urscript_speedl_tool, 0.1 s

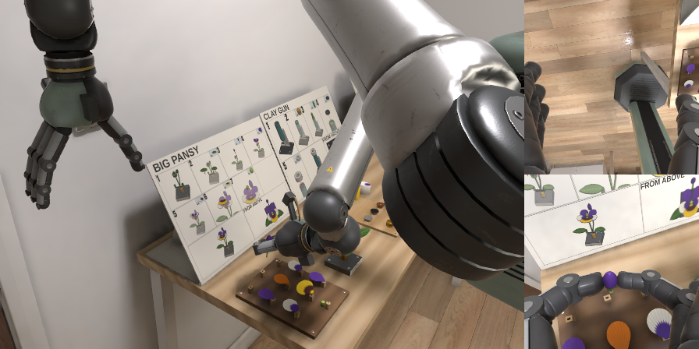R 27 564 785, -53 55 65, 78 2 62, 10, tips 0 -16 129, 23 87 140, 0 12 131, -23 87 140. L -246 288 555, 0 100 0, 74 0 67, 126, tips 0 76 145, 23 -74 147, 0 -74 147, -23 -74 147. Base. Camera 667, 1 45 89, 100 -3 0

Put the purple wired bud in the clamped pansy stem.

speedl(in_tool([0.106, 0.217, -0.100, -0.06, -0.05, -0.07]), a=5) # right
rq_move(255) # right
set_thumb([0.000, 0.000, 0.000]) # right
set_index([0.000, 0.000, 0.000]) # right
set_middle([0.000, 0.000, 0.000]) # right
set_ring([0.000, 0.000, 0.000]) # right
speedl(in_tool([-0.001, -0.005, 0.001, 0.00, 0.00, 0.00]), a=5) # left
rq_move(0) # left
set_thumb([0.000, 0.000, 0.000]) # left
set_index([0.000, 0.000, 0.000]) # left
set_middle([0.000, 0.000, 0.000]) # left
set_ring([0.000, 0.000, 0.000]) # left
set_base([0.000, 0.000, 0.00])
